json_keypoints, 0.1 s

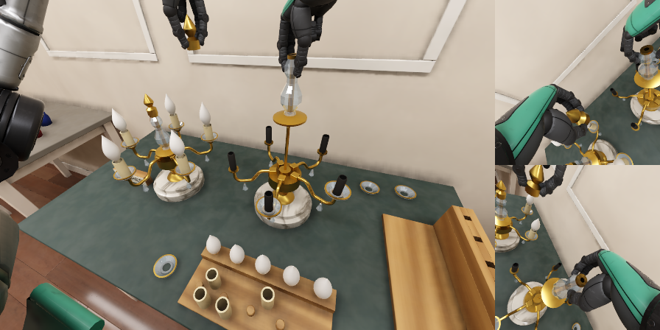R 562 118 414, 2 0 -100, 82 58 2, 25, tips 15 28 124, 24 68 125, 6 68 125, -10 42 56, -22 42 51. L 540 326 463, 0 0 -100, -98 21 0, 19, tips 15 -30 124, 24 -65 125, 6 -62 125, -10 -43 56, -22 -42 51. Base. Head 23 32. Camera 150 35 519, 69 33 -64, 38 -92 -6
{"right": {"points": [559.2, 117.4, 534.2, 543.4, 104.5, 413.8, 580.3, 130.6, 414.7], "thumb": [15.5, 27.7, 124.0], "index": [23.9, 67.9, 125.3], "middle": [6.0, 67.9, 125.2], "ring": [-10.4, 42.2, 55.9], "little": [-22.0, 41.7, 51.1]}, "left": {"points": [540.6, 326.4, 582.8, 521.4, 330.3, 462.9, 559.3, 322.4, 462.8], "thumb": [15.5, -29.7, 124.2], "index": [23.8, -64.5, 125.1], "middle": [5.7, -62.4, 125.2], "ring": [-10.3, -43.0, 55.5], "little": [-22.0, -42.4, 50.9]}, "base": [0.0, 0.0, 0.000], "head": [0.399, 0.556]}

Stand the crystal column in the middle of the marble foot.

{"right": {"points": [558.1, 117.5, 528.8, 548.0, 109.0, 408.6, 572.7, 126.5, 409.1], "thumb": [16.3, 45.1, 118.7], "index": [22.6, 58.9, 123.1], "middle": [6.3, 58.9, 121.8], "ring": [-10.6, 42.5, 55.5], "little": [-21.6, 41.6, 51.1]}, "left": {"points": [540.3, 326.2, 583.4, 528.4, 328.7, 463.4, 551.8, 323.8, 463.3], "thumb": [17.1, -42.7, 120.6], "index": [22.4, -55.9, 122.6], "middle": [5.7, -57.9, 122.9], "ring": [-10.4, -43.2, 55.2], "little": [-21.4, -41.5, 51.5]}, "base": [-0.2, -0.1, 0.000]}
